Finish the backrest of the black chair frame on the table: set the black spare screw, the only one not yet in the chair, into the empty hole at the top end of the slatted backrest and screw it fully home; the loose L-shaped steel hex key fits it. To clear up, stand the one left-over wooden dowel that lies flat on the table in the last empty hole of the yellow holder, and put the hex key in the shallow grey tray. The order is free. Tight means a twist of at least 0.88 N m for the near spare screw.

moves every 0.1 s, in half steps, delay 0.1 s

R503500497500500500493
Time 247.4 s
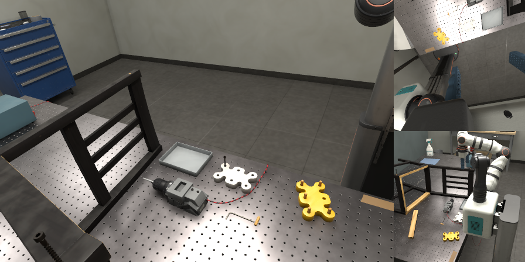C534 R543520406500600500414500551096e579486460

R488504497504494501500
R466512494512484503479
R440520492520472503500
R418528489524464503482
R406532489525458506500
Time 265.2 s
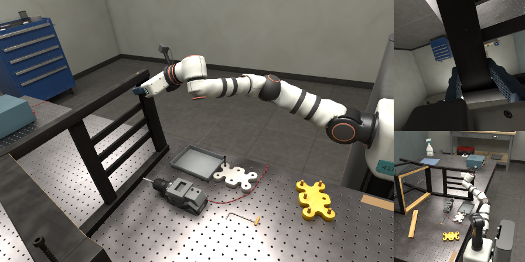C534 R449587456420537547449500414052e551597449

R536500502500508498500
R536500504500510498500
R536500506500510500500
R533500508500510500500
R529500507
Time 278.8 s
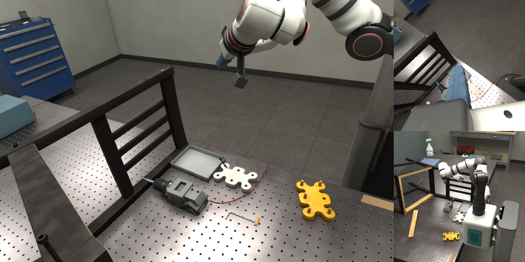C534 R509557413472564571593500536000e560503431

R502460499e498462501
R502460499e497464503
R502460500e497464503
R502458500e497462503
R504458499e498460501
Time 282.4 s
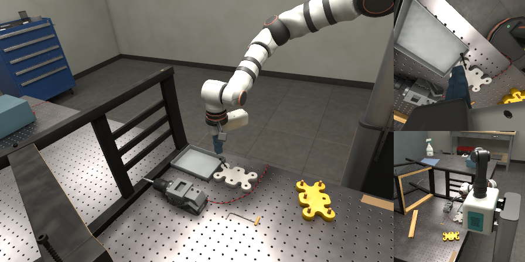C534 R505637419500600500592500540000e556553455

hold
hold
hold
R502512500500502500511
R502524500500502500519
R502526499
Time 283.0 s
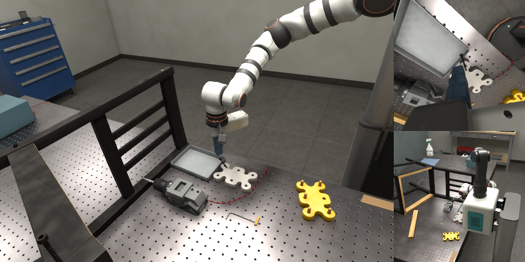C534 R505640419500600500592500539005e558557453

R502522499
R502512499
R502504499
hold
hold
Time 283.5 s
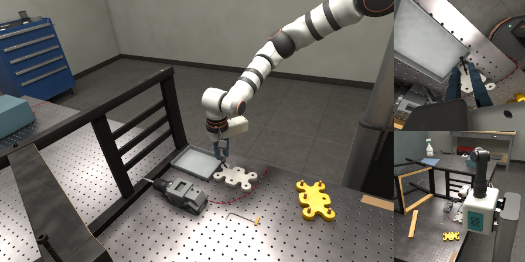C534 R505643419500600500592500539019e560562451

hold
R506510499500498500496
R510524500
R510524500
R506518499
R504512499
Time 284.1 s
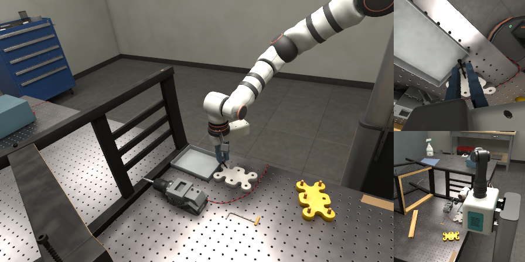C534 R506647419500600500592500540015e562566449

R502506500
R502502500
hold
hold
R502500499
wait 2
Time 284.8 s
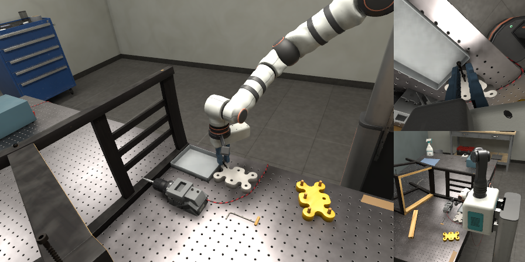C534 R507649419500600500592500540015e563567448

hold
R502498499500500500485
hold
hold
hold
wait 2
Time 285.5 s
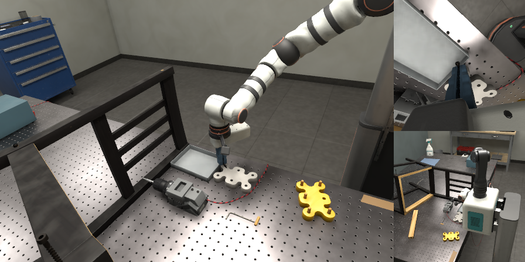C534 R507649419500600500592500540003e563567449

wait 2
R500486500
R502476499500496500500
R509480496500476500500
R514488493500452500500
R517494490500430500500
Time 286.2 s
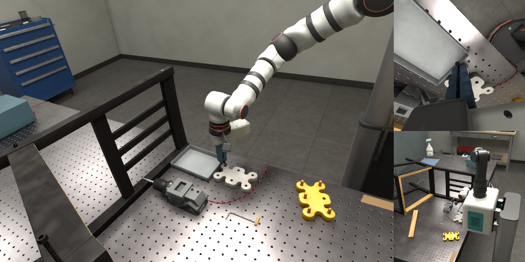C534 R507645419500600500586500551003e561563452

R522496487500418500500
R522494487500412500500
R522494487500410500500
R522496487500410500500
R522498487500412500500
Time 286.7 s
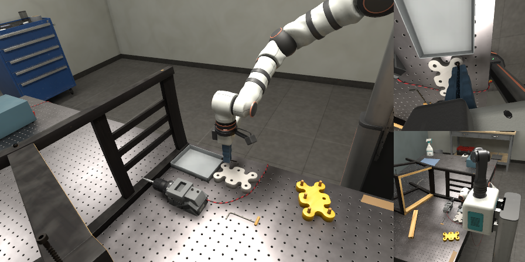C534 R513644415500600500522500598003e562561455

R524498487500410500500
R524498487500410500500
R522498487500410500500
R522500487500410500500
R522500487500410502500
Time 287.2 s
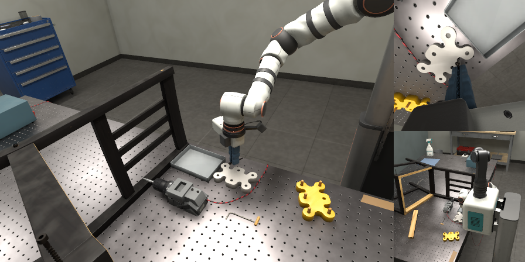C534 R518644412501600500447500585003e563562456

R522500487500412502500
R522498487500412500500
R522498487500410500500
R522500487500410500500
R522502487498410500500
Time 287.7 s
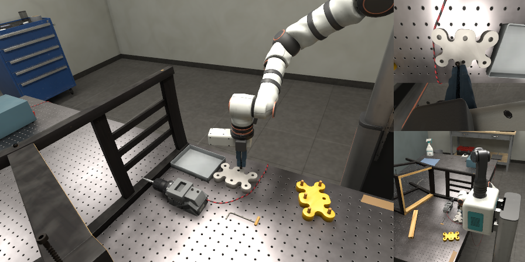C534 R523644409500600501401500514003e565564456

R522502487498410500500
R522504487500410500500
R522506487500410500500
R522506485498410500500
R522506487500410500500
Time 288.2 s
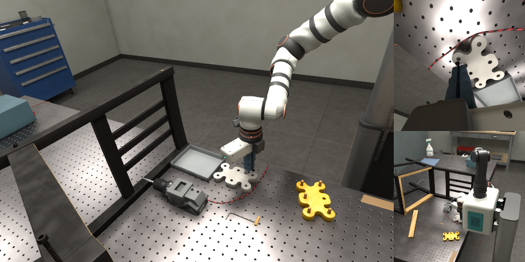C534 R529645405500600500431500427003e570569456

R519506488500414500500
R517506490500432500500
R512504493500454500500
R505502495500474500500
R503500497
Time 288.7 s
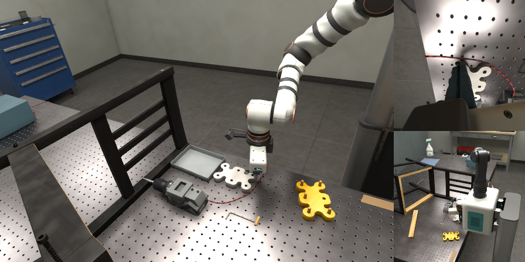C534 R533647403499600500488500401003e574573454

R502500499500498498500
hold
R500498498500500500500
R500498498
R502500499
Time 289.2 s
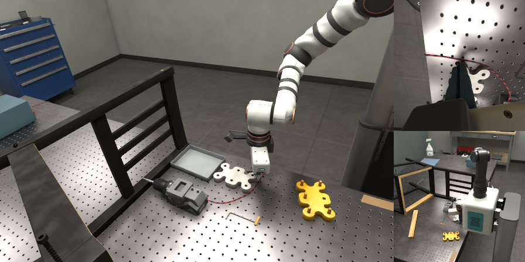C534 R533646402500600500490500401003e574573454

R502508499
R503514497
R501512496
R500508498
R502504499
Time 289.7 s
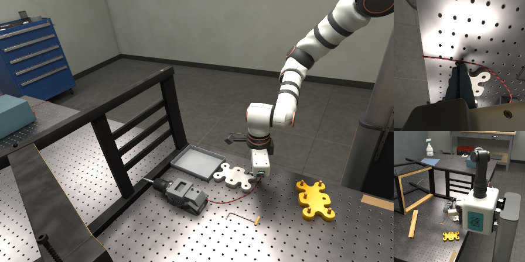C534 R534649402500600500490500401003e576575452

hold
hold
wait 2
R500500500500500500510
R500498500500500500507
hold
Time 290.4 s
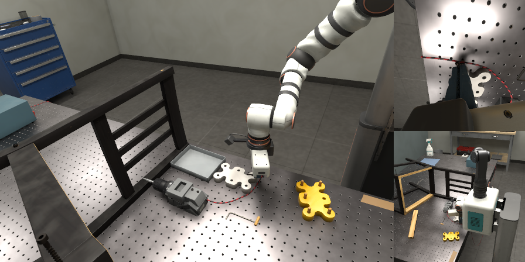C534 R534649402500600500490500401005e576575452

R502500499
hold
hold
R502498500501500515500
R500498502503498530500
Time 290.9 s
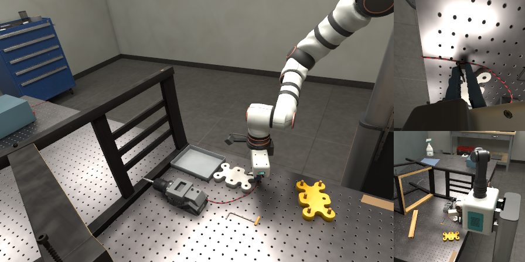C534 R534649402496600500490500401013e577576453

R501498502504498534500
R501498502504500536500
R500498500502500535500
R500498500502500535500
R500498498504500536500
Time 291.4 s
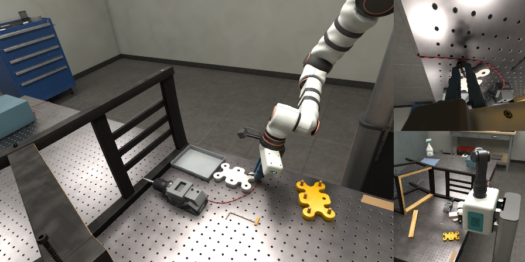C534 R533649403464593503490499400013e594582453

R500500498504500536500
R500500498504500534500
R500498498503500530500
R500498498502500519500
hold
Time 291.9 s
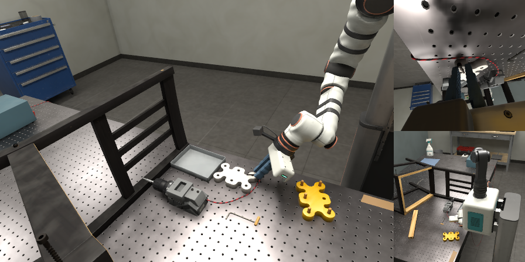C534 R533648403442581506490500401013e606585449

R500502500501500502500
hold
hold
R503498495
R501498494500500500487
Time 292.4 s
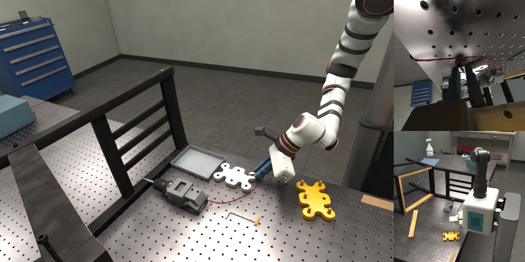C534 R533648403440580506490500401013e608586448

hold
R500500498
hold
hold
hold
R502484499
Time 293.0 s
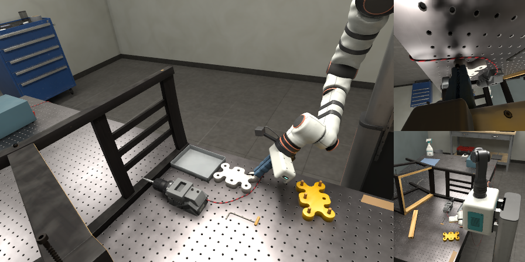C534 R533648402440580506490500401003e608586448

R502466499
R502454500
R498446500500502502500
R487440503496512507500
R471434510494526517500
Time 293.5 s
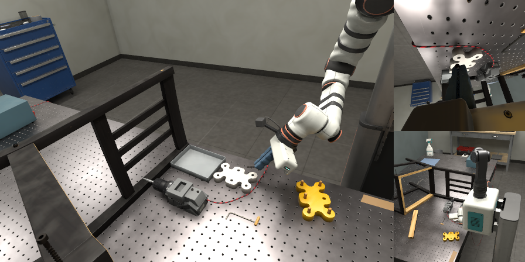C534 R533637402439579506489498401003e606584452

R455436516489540528500
R444440522485552538500
R439440525482558543500
R439438525479558545500
R441436523477554544500
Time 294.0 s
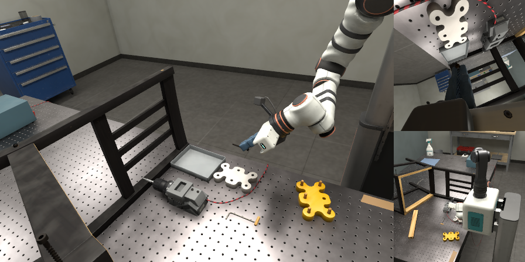C534 R521622408426564523455479413003e598584450

R443434524475554546500
R445432524473554547500
R447432525471552547500
R449432525471550547500
R449430525470548549500
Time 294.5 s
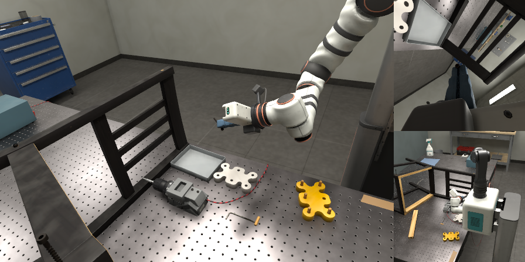C534 R504603415424540551438434458003e581583442

R451430526468548548500
R454430528466546548500
R456430529466546548500
R456430531464546547500
R458432531462544547500
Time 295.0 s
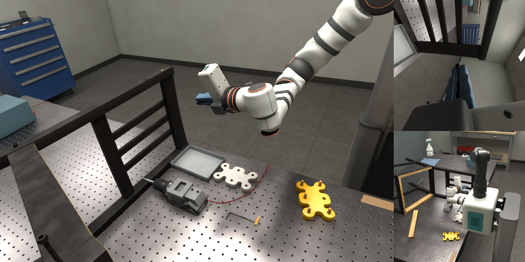C534 R490584423437529572466406508003e565576434

R459434534462544547500
R463436537461544544500
R465440537459542544500
R465444537457542545500
R467450537457540543500
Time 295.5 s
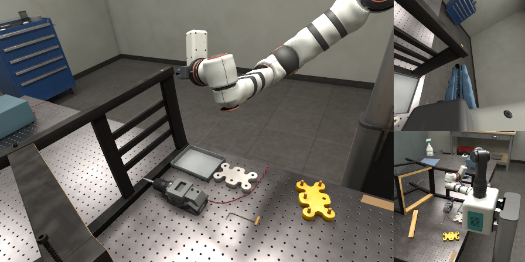C534 R479567433455535582517413547003e553564428

R467454537455540543500
R469460536453540543500
R470468534451538542500
R468474534450536540500
R470478532450534538500
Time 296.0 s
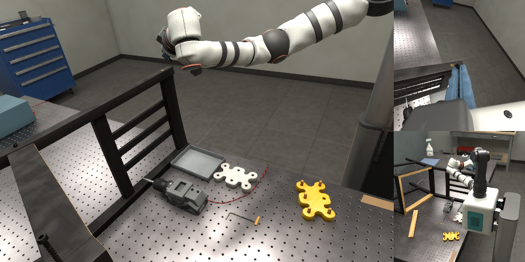C534 R470558442467554578562450561003e546553425

R473480529455532537500
R479484522465524529500
R487488511475516519500
R495492505488508509500
hold
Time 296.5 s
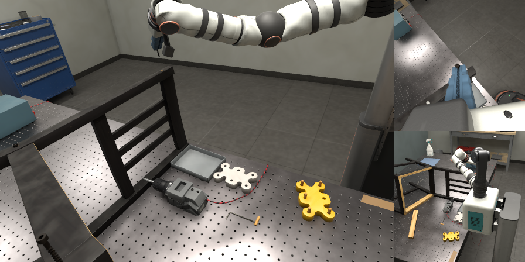C534 R463554449467571563585493552003e542542423

R504500501500500502500
hold
hold
hold
hold
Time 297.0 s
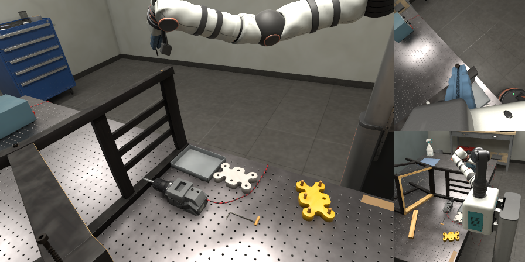C534 R462553449466571562585496552003e542542424

hold
R506498499
hold
R506498499
hold
hold
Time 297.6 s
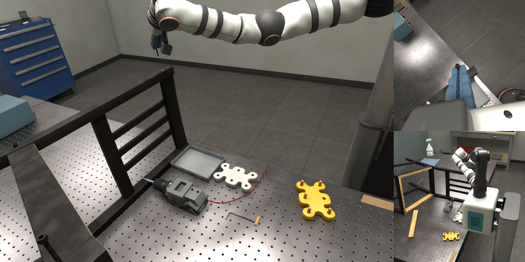C534 R463553449466571562585496552003e542542424

hold
R506518499
R508536500500500498500
R508538502
R508532502
R506518499
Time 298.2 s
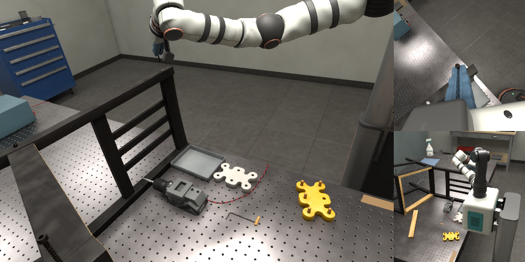C534 R463559449467571562585495552003e543545428

R506506499500498500500
hold
hold
hold
hold
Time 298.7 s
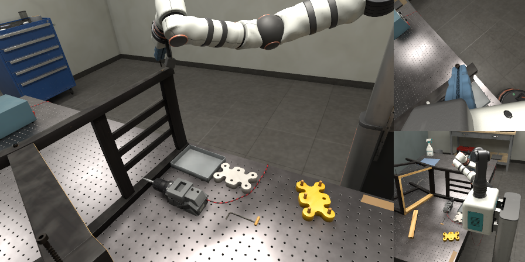C534 R464562449467571562585495552003e544546430

R505502495507500504500
R508504494514500509500
R508506494518500512500
R507506496516498510500
R505504497509498504500
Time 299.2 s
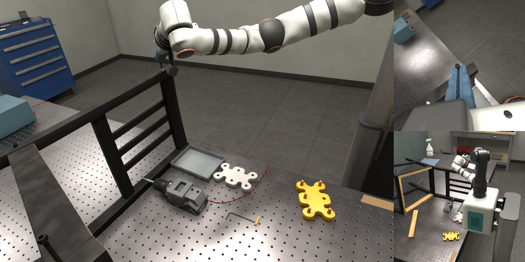C534 R464563448462562569585495552003e545549432

R504500499504500501500
hold
hold
R504500501
R504502501
R504502499
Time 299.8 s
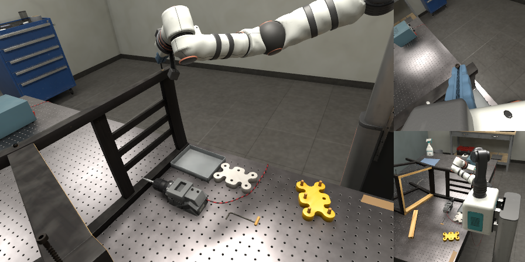C534 R464564448461559570585494552003e546551433

hold
hold
hold
R504500499
R507500497
R506498499496500499500
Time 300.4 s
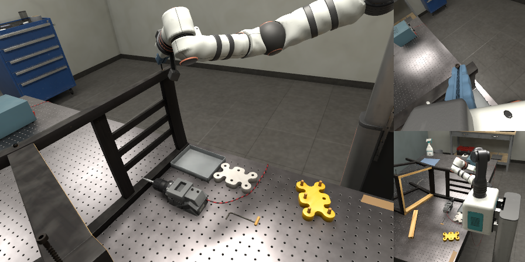C534 R465564447461559570585494552003e546551432

R504498501493500496500
hold
hold
hold
R504500499495502497500
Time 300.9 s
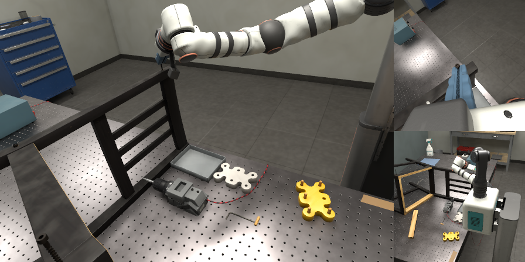C534 R465564448462562569585494552003e546550433

R504502501491502496500
R504502501493500496500
hold
hold
R504498501
R502496500502500500500
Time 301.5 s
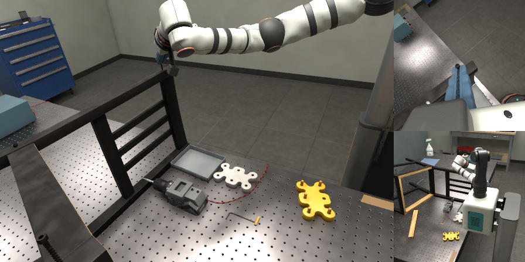C534 R465564448464566566585495552003e545549433

R502496500509500504500
R504498501514500509500
R504500501510498509500
hold
R504498501500500500500
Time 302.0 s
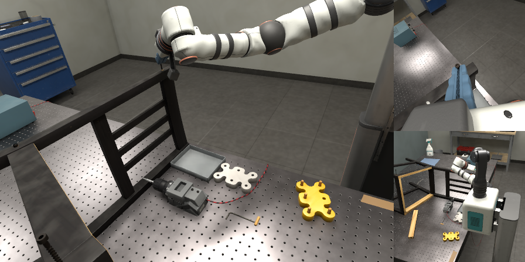C534 R464564448460559570585495552003e546551434

hold
hold
hold
R502500499
hold
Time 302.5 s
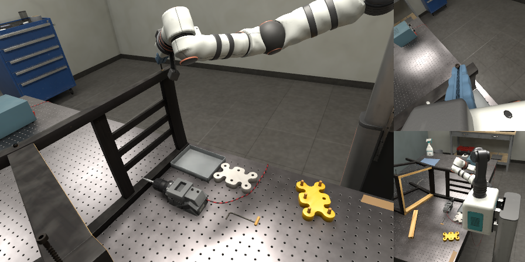C534 R464564448461559570585494552003e546551433

R504502499
R507500497
R507500497
R504500499497500497500
R502500500495500497500
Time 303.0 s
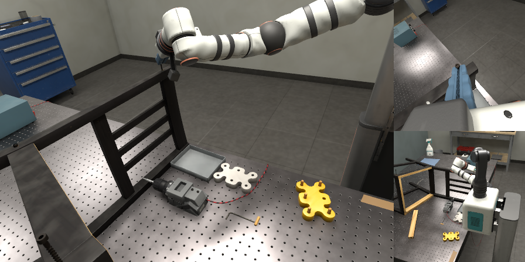C534 R465565447461559570585495552003e546551433

R504500501495500497500
hold
hold
hold
hold
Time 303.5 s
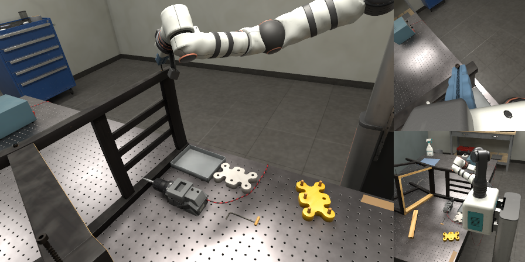C534 R464565448462563568585494552003e546550433

hold
hold
R502498500
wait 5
R504498499
hold
hold
R504500501497502497500
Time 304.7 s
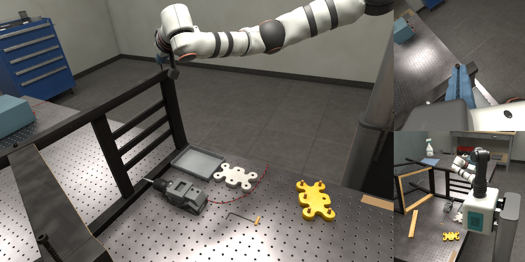C534 R464565448462562568585494552003e546550433

R504500501493502496500
R503498503491504496500
R503498503493506496500
R502500499497506497500
R502498499
